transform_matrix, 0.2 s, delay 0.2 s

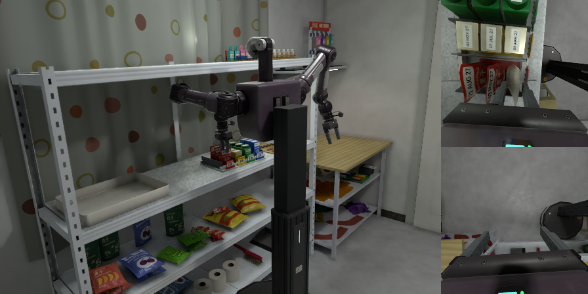R 72 -592 125, -29 -9 -95, -20 98 -4, 110. L 397 7 115, 1 -10 -100, -100 -7 -1, 32. Base. Camera -1126 1115 633, 79 -56 -26, -59 -81 -5
right matrix: -0.937 -0.201 -0.285 0.072 -0.181 0.979 -0.095 -0.592 0.298 -0.037 -0.954 0.125; gripper: 0.110
left matrix: 0.070 -0.997 0.013 0.397 -0.993 -0.071 -0.095 0.007 0.096 -0.006 -0.995 0.115; gripper: 0.032
base: 0.000 0.000 0.000

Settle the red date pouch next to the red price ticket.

right matrix: -0.937 -0.201 -0.285 0.072 -0.181 0.979 -0.094 -0.593 0.298 -0.037 -0.954 0.125
left matrix: 0.070 -0.997 0.008 0.398 -0.998 -0.070 0.001 0.007 -0.001 -0.008 -1.000 0.084
